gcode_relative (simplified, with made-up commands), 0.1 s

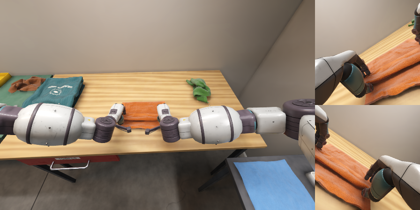R 625 -24 856, 35 1 -94, 94 5 35, 33, tips 21 31 154, 30 83 156, 5 85 155. L 626 212 856, 35 1 -94, -94 -6 -35, 32, tips 21 -31 153, 30 -84 155, 6 -83 154. Base. Head 0 49. Camera 159 0 1498, 66 0 -75, 0 -100 0

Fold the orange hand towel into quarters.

T1 G91 G1 X-1.1 Y0.3 Z-0.6 A-0.2 B1.9 C0.0 S42.3
T1 M100 (thumb) 0.1 2.0 0.5
T1 M100 (index) 1.2 -1.3 -0.3
T2 G91 G1 X-1.0 Y0.0 Z-0.9 A-0.4 B1.9 C-0.1 S42.4
T2 M100 (thumb) -0.2 -1.3 -0.1
T2 M100 (middle) -0.2 1.1 0.1
